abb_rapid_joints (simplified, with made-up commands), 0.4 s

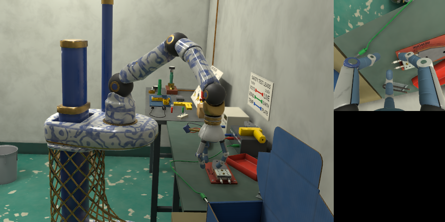R joints 14 49 -36 84 32 59 -110, 491 -319 93, 0 2 -100, 62 79 1, 48, tips 0 -32 146, 27 16 147, -28 16 147. Torso joints 527. Base. Camera 518 -1493 573, -16 96 -25, 98 17 5
MoveAbsJ [13.9,48.6,-36.4,83.6,32.4,58.9,-110.3], v10, fine, tool0;
g_MoveTo 47.7;
Set_thumb [0.0,-31.8,146.3];
Set_index [27.5,16.0,147.0];
Set_middle [-27.6,16.0,146.8];
Set_torso [527.4];
Set_base [0.0,0.0,0.0];

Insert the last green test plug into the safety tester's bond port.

MoveAbsJ [23.3,57.9,-36.7,71.0,35.5,61.9,-101.1], v300, fine, tool0;
g_MoveTo 47.5;
Set_thumb [0.0,-31.9,146.3];
Set_index [27.5,16.1,147.0];
Set_middle [-27.7,16.1,146.8];
Set_base [0.1,0.0,0.0];
